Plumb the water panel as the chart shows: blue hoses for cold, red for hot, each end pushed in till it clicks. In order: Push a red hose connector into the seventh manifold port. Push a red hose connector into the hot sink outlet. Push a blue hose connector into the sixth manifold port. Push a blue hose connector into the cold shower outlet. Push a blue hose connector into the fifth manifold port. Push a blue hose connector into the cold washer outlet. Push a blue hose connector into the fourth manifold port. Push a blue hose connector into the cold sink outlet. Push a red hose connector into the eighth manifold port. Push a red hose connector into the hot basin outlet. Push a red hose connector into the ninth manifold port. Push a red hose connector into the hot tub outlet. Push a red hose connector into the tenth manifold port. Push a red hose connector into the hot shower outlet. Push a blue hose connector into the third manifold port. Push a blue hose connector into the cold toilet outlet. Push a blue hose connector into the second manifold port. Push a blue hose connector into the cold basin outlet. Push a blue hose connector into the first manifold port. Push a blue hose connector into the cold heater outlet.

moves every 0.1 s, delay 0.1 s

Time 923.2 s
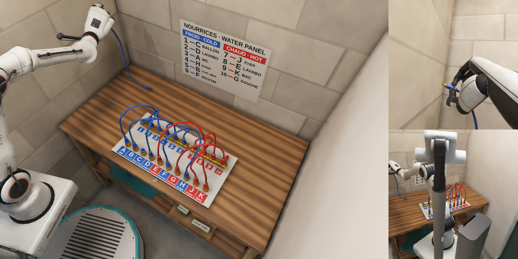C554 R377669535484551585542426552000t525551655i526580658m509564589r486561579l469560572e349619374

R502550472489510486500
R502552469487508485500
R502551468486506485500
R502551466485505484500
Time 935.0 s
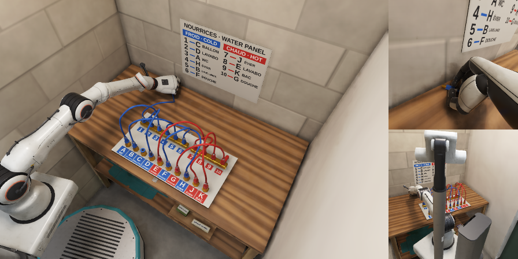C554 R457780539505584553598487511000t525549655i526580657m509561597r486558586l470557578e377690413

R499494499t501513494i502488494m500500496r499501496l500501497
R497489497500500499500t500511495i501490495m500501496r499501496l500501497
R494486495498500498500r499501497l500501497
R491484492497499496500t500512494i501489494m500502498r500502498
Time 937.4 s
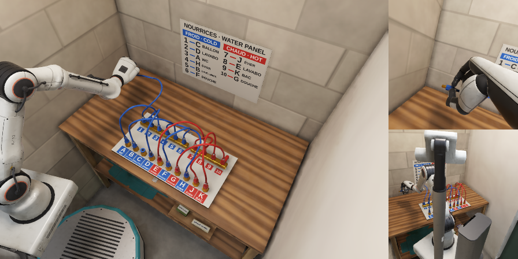C554 R399728511487578561538447576001t525549655i526580657m509564589r486561579l469559572e362626380

R476471453498473480500
R482474447499474478500
R488477444499475477500
R494481441499477476500
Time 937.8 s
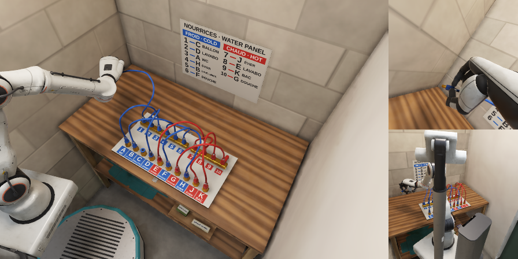C554 R388715491491583555489444582001t525549655i526580657m509564589r486561579l469559572e356616363

R499485439499479476500
R502490438500480476500
R505494438500482476500
R507498439500483477500
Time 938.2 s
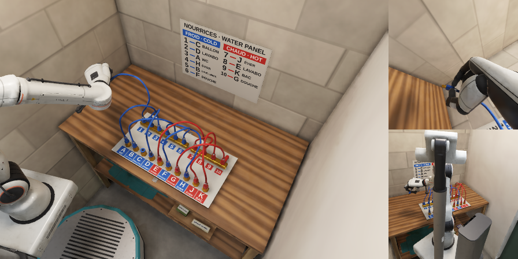C554 R388709464506582557445455571001t525549655i526580657m509564589r486561579l469559572e347611346

R508501439499484478500
R511506438500486478500
R513510438501487478500
R516516443501489480500
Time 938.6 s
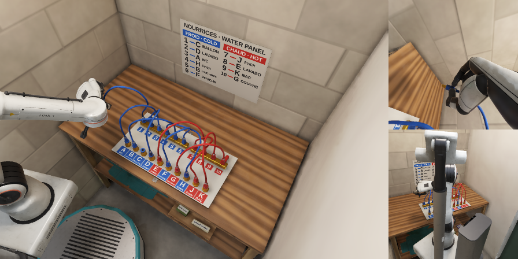C554 R392709437520575563419477554001t526549655i526580657m509564589r486561579l469559572e336609335

R519521446501492482500
R525526453502495485500
R530531460502497487500
R535536470502500491500
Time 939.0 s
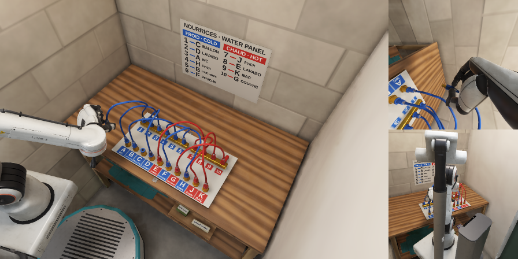C554 R401717414531564571409498541001t526549655i526580657m509564589r486561579l469559572e336609335

R537539479503503494500
R537541490503506496500
R534541500502509498500
R530538508502510500500
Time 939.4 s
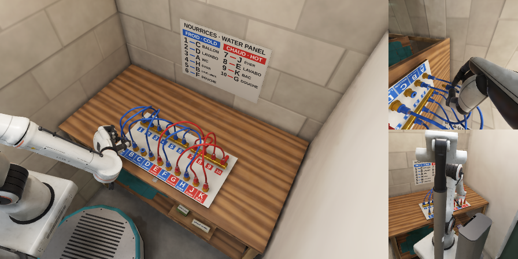C554 R416734405538556574410503543001t526549655i526580657m509564589r486561579l469559572e359612338

R525535514503511500500
R519527516503510500500
R513520515502508499500
R509512511501505499500
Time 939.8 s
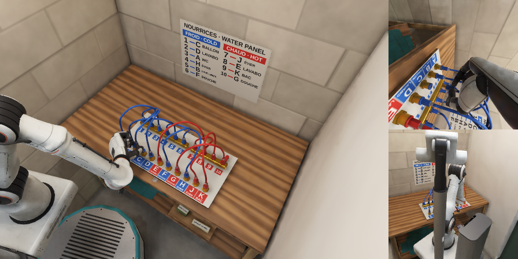C554 R427749410547553571417499555001t526549655i526580657m509564589r486561579l469559572e378620341

R505507507
R503503503i504479487
Rt501521489i504481489
Rt501518491i503484491m500501499r499501499l500501499
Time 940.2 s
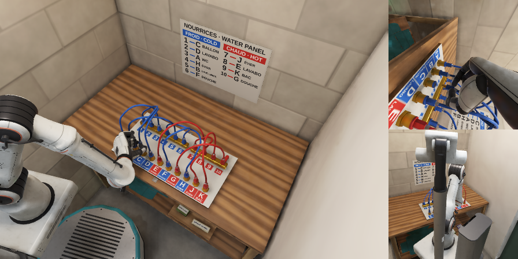C554 R430753414550552569419499559001t526549655i526580657m509564589r486561579l469559572e382623343

Rt500514494i501488494m500501498
R500500500t500513494m500500499
Rm500500501l501499501
R500500500
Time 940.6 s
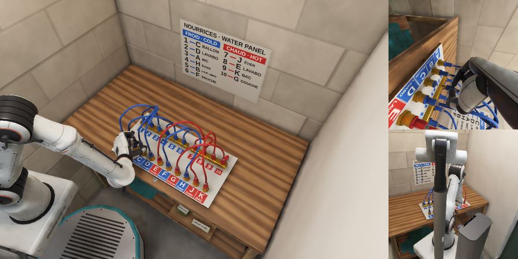C554 R430753414550552569419499559001t525549656i526580657m509565587r485562578l468560571e382623343

R500501501
Rr500500501
hold
hold
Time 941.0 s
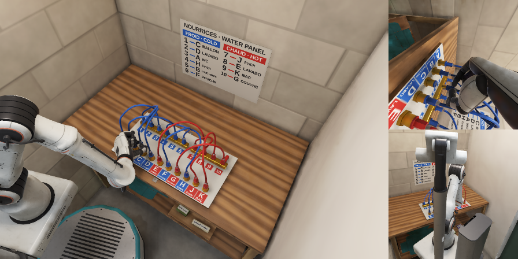C554 R430753414550552569419499559002t525549656i526580657m509565588r485562579l469560572e382623343

hold
R499502499501500500500
R499505497
R499509497502500499500
R499511497502500499500
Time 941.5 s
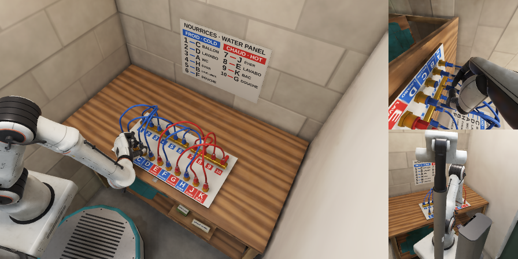C554 R430754413550551570419499559002t525549656i526580657m509565588r485562579l469559572e384624343

R499511498
R499508499
R499506500
R500503500
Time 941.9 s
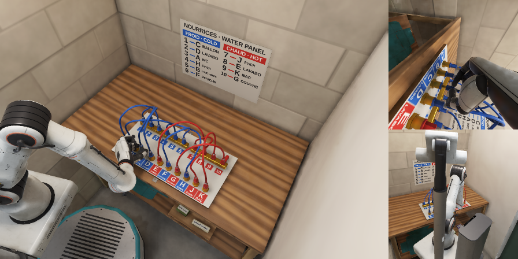C554 R430759413550550571419498558002t525549656i526580657m509565588r485562579l469559572e389627343

hold
Rt501515492i503486492
Rt502518491i504483491
Rt502520489i504481489
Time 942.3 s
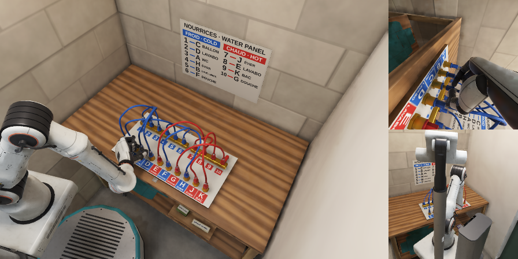C554 R430760413550550571419498559001t525549656i526580657m509565588r485562579l469559572e389628343

R500501500t502522488i501480487
Rt503524487i499478486m500499500
Rt506525486i504477485
Rt506522488i504481489r500500499
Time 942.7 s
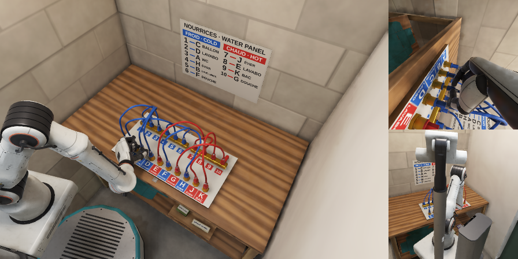C554 R430760413550550571419498559001t522550656i526579657m509564589r485562579l469559572e389628343

Rt505518490i503486492m500501499l500501499
Rt504514492i502491495r500501498
Rr500500499
Rt502513493m500500501l501499501
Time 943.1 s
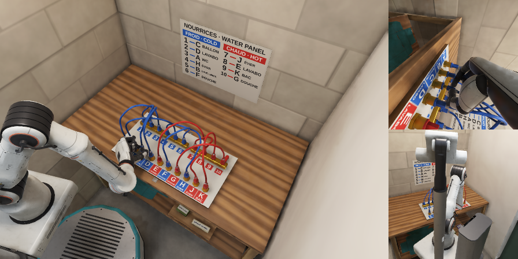C554 R430760413550550571419499559000t525550656i527577656m509565588r486562578l468560571e389628343

Rt502514493i501490495m500499501r500500501
R498503500501500501500t502517491i502487493
R497507500502500502500t503520489i503485491
R498509500503500505500t504522488i504483490
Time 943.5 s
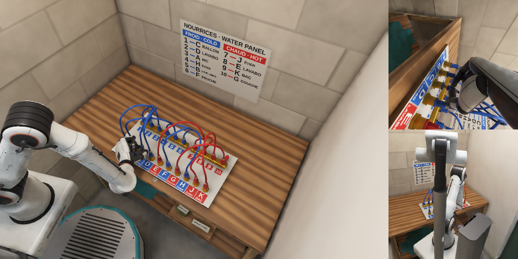C554 R430760413550550571419498559000t524550656i526578657m509564589r486562579l468559572e390629343

R499511500505500507500t505524486i504480488
R499511500505500507500t506526485i505479486
R499513501503501505500t505525486i505478485
R500512502
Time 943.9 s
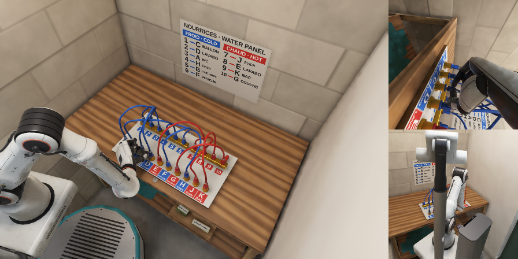C554 R430763412546549574419488558000t521550656i526578657m509564589r486562579l468559572e396634343

hold
R499503502498500498500
R499498502495500494500
R499497502495500494500
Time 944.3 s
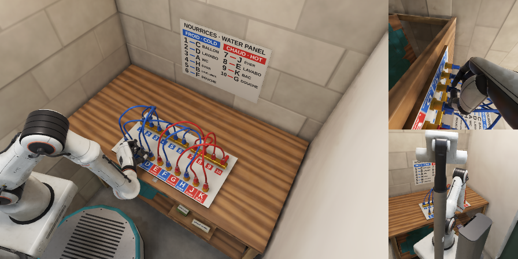C554 R429765412546549574420488558000t520551656i526579657m509564589r486562579l468559572e397635343

hold
hold
Rt506523487i504480487
Rt503511495i502490495
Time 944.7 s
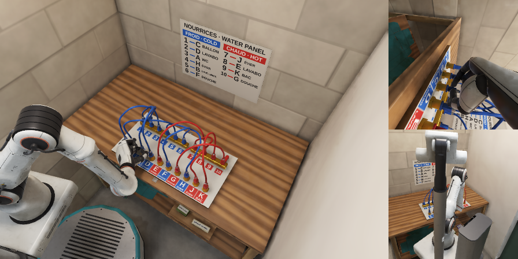C554 R429764412549550572419495559000t521550656i527578657m509564589r486562579l468559572e394632344

R499499500t500499500i499500500
Ri500501500
R498498498t500498500i500502500
R497495496t500497500i500503500
R494489492t500496500i499504500
R493483490t501493499i498510499m500498507r500497504l501498505
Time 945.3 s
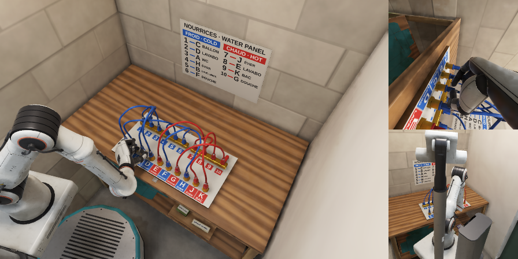C554 R429763411549550572419495559004t521547656i526581657m509564589r486562579l468559572e393631343

R495474486t502489499i498514499m500497510r500498504
R498466481t502493500m500498511r500497509l501497508
R504460474t502497499m500500509r500499505l500499505
R509461469i500501500m500501506l500500504
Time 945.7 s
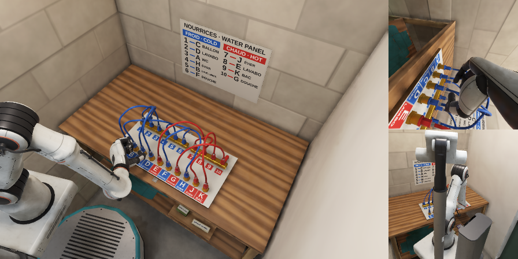C554 R427750404549550572419495559019t523538656i524595656m509561600r486558587l469556579e383623338

R512467467r500500503l501500502
R512476468m500500502l501499503
R510486475r500500503l501500502
R507493483r500500503l501500502
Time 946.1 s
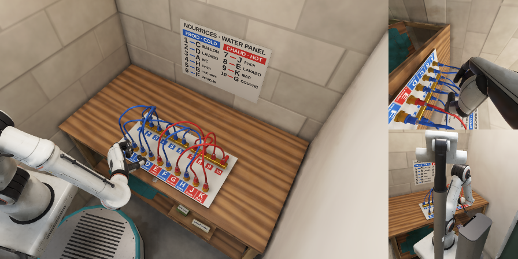C554 R432737390549550572419495559019t524538654i524595656m509562605r486558591l469555583e373617332

R504497492
Rr500499502
hold
hold
R499496495
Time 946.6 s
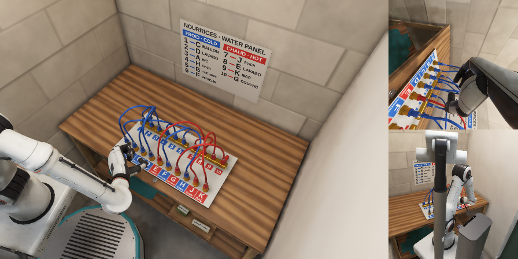C554 R434736387549549572419495558019t524538654i524595656m509561605r486557594l470556585e373617330

R498491488
R496483480
R495478474
R494476470
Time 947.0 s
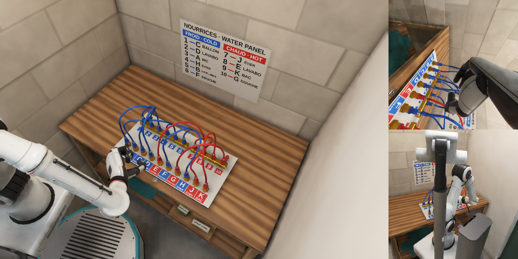C554 R433732381549549572419495559019t524538654i524595656m509561605r486557594l470556585e369616329

R495477471
R497482479
R498488486
R499495494
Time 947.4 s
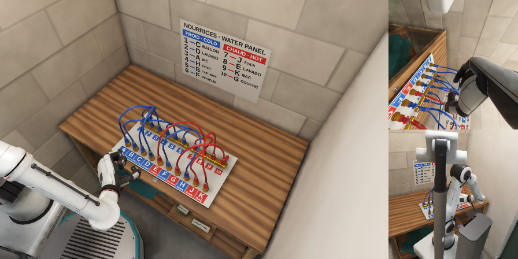C554 R431723369549549572419495559019t524538654i524595656m509561605r486557594l470556585e361613327

hold
hold
hold
hold
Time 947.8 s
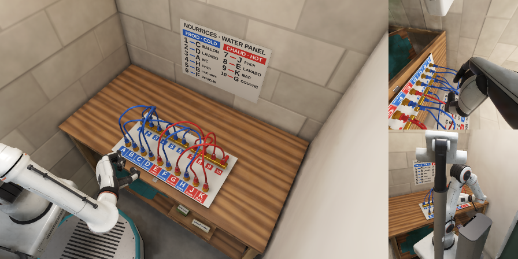C554 R431722368549549572419495559019t524538654i524595656m509561605r486557594l470556585e360613326

hold
hold
hold
hold
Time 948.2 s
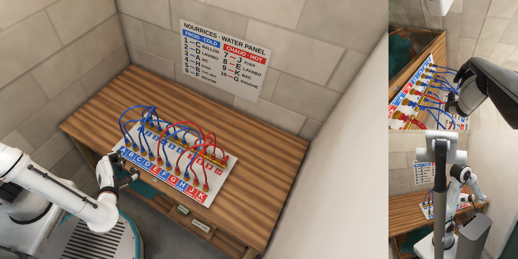C554 R431722368549549572419495559019t524538654i524595656m509561605r486557594l470556585e360613326

hold
hold
hold
hold
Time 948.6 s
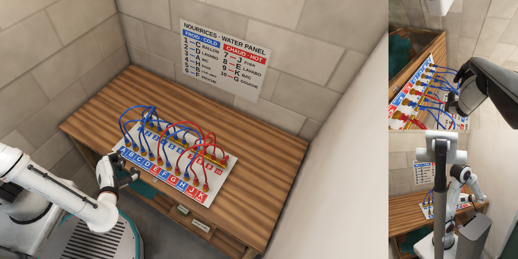C554 R431722368549549572419495559019t524538654i524595656m509561605r486557594l470556585e360613326

done
